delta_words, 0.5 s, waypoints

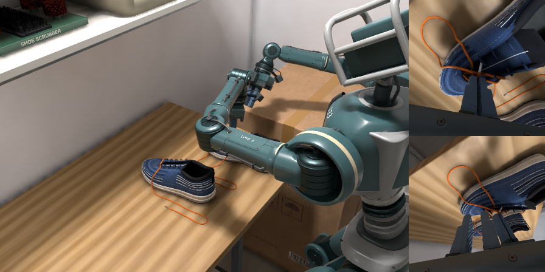R 145 765 1297, -42 80 -44, 62 -11 -78, 14. L 76 809 1181, -11 99 -1, 6 -1 -100, 3. Base. Camera 919, -2 57 82, 100 3 0

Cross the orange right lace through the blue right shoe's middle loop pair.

R right 0 L right 5 down 2 near 1 tipnear 1 ccw 3 tipleft 3 close 3 B500500500
